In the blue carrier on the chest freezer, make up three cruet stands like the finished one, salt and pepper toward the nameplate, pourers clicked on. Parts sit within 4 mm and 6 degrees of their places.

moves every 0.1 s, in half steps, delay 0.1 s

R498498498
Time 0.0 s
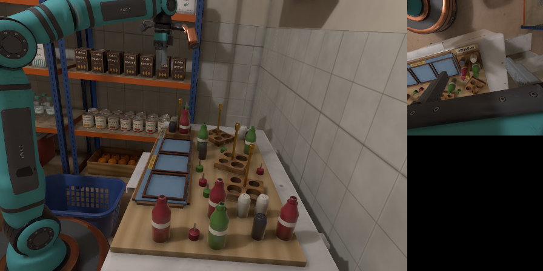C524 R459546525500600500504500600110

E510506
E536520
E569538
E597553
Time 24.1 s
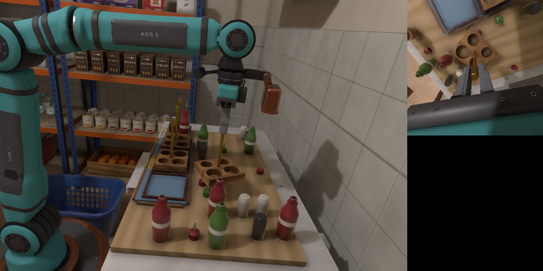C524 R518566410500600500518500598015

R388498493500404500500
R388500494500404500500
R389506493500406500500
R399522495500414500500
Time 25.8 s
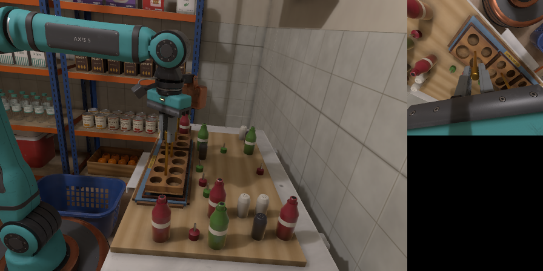C524 R481575408500600500419500559015

R499510498
R497510500
R497510500
R497508500
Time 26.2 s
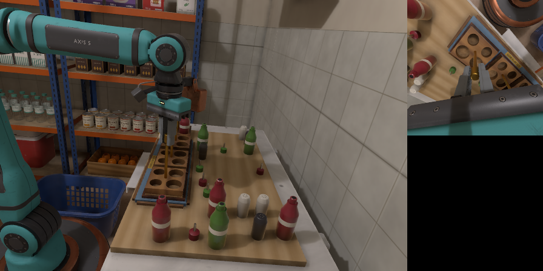C524 R481577407500600500419500559015

R498506501
R498504501
hold
hold
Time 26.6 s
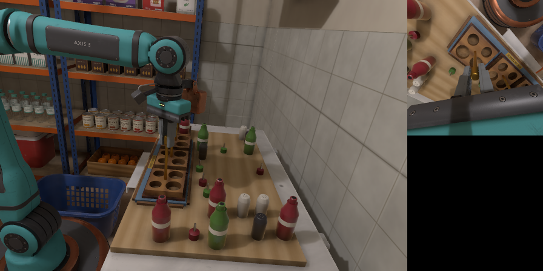C524 R481578407500600500419500559015

R497498500500500500500
hold
hold
hold
R498498501500500500519
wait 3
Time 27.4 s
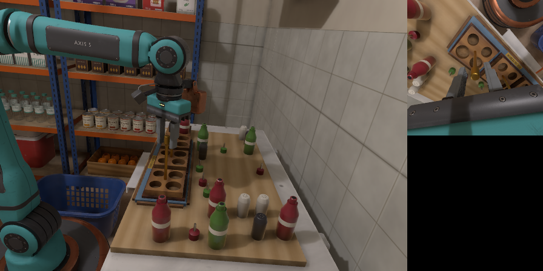C524 R481578407500600500419500559034

hold
R497488500
R497476500
R498454494500502500500
R499434486500508500500
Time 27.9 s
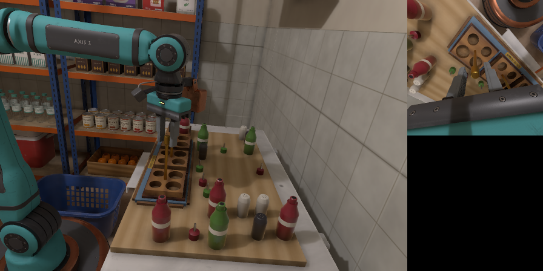C524 R481576407500600500419500559034

R502434459500524500500
R503450428500546500506
R506474393500568500500
R509492367500584500500
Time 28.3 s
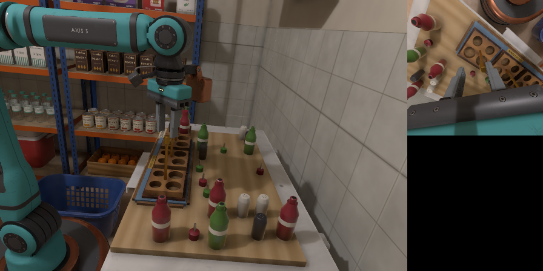C524 R481568402500600500426500568040

R510518351500592500500
R510540346498596499500
R508566358497588501500
R505580377497576501500
